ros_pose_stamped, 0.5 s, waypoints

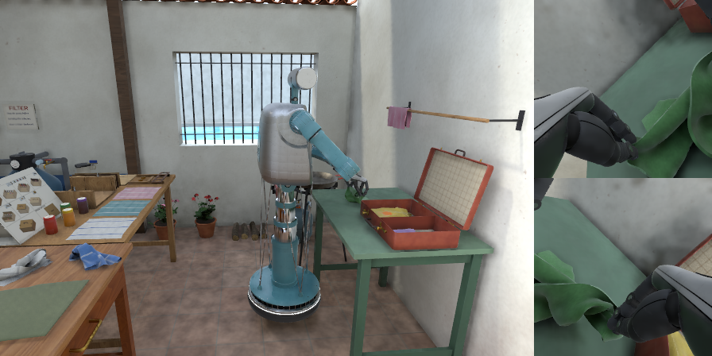R 439 -55 88, 17 0 -98, 98 0 17, 0, tips 10 43 124, 21 40 122, 4 56 127. L 439 125 86, 17 0 -99, -99 0 -17, 0, tips 13 -37 125, 20 -52 126, 2 -50 126. Base. Camera -273 -1755 682, 9 96 -27, 100 -9 0
right_pose: {position: {x: 0.4388, y: -0.0555, z: 0.0878}, orientation: {x: 0.704, y: 0.705, z: 0.061, w: 0.062}}
right_gripper: {position: 0.0000}
right_thumb: {thumb_x: 0.0104, thumb_y: 0.0434, thumb_z: 0.1238}
right_index: {index_x: 0.0206, index_y: 0.0404, index_z: 0.1219}
right_middle: {middle_x: 0.0040, middle_y: 0.0557, middle_z: 0.1274}
left_pose: {position: {x: 0.4387, y: 0.1247, z: 0.0862}, orientation: {x: -0.703, y: 0.706, z: -0.059, w: 0.062}}
left_gripper: {position: 0.0000}
left_thumb: {thumb_x: 0.0135, thumb_y: -0.0373, thumb_z: 0.1255}
left_index: {index_x: 0.0204, index_y: -0.0518, index_z: 0.1255}
left_middle: {middle_x: 0.0024, middle_y: -0.0499, middle_z: 0.1262}
base: {forward: 0.0000, left: 0.0000, turn_left: 0.000}

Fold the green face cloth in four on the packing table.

right_pose: {position: {x: 0.3865, y: -0.0556, z: 0.0539}, orientation: {x: 0.704, y: 0.705, z: 0.064, w: 0.060}}
right_gripper: {position: 0.0002}
right_thumb: {thumb_x: 0.0183, thumb_y: 0.0701, thumb_z: 0.1113}
right_index: {index_x: 0.0183, index_y: 0.0301, index_z: 0.1164}
right_middle: {middle_x: 0.0048, middle_y: 0.0414, middle_z: 0.1200}
left_pose: {position: {x: 0.3862, y: 0.1240, z: 0.0531}, orientation: {x: -0.703, y: 0.705, z: -0.064, w: 0.062}}
left_thumb: {thumb_x: 0.0186, thumb_y: -0.0696, thumb_z: 0.1109}
left_index: {index_x: 0.0194, index_y: -0.0334, index_z: 0.1168}
left_middle: {middle_x: 0.0049, middle_y: -0.0386, middle_z: 0.1199}
base: {forward: 0.0000, left: -0.0004, turn_left: 0.001}
